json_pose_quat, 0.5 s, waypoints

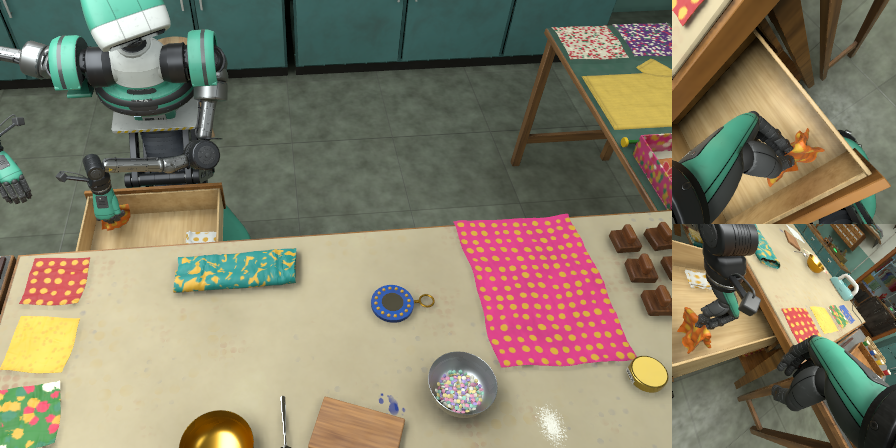R 394 -340 952, 0 1 -100, 82 57 0, 23, tips 15 28 124, 21 65 125, 4 66 125, -12 66 122, -28 68 109. L 353 -134 802, -57 3 -82, -82 2 57, 0, tips 15 -37 125, 22 -51 126, 4 -51 126, -13 -47 121, -27 -49 109. Base. Camera 1759 421 2270, -66 8 -75, 10 99 1
{"right": {"position": [0.394, -0.340, 0.952], "rotation": [0.001, -0.461, -0.887, -0.003], "gripper": 0.023, "thumb": [0.015, 0.028, 0.124], "index": [0.021, 0.065, 0.125], "middle": [0.004, 0.066, 0.125], "ring": [-0.012, 0.066, 0.122], "little": [-0.028, 0.068, 0.109]}, "left": {"position": [0.353, -0.134, 0.802], "rotation": [0.203, 0.667, -0.684, -0.216], "gripper": 0.000, "thumb": [0.015, -0.037, 0.125], "index": [0.022, -0.051, 0.126], "middle": [0.004, -0.051, 0.126], "ring": [-0.013, -0.047, 0.121], "little": [-0.027, -0.049, 0.109]}, "base": [0.000, 0.000, 0.000]}

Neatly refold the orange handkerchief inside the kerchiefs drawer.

{"right": {"thumb": [0.015, 0.027, 0.125], "index": [0.021, 0.066, 0.125], "little": [-0.028, 0.067, 0.109]}, "left": {"position": [0.345, -0.162, 0.802], "rotation": [0.241, 0.661, -0.668, -0.242], "thumb": [0.016, -0.052, 0.120], "index": [0.020, -0.042, 0.122], "middle": [0.005, -0.046, 0.124], "little": [-0.027, -0.050, 0.109]}}
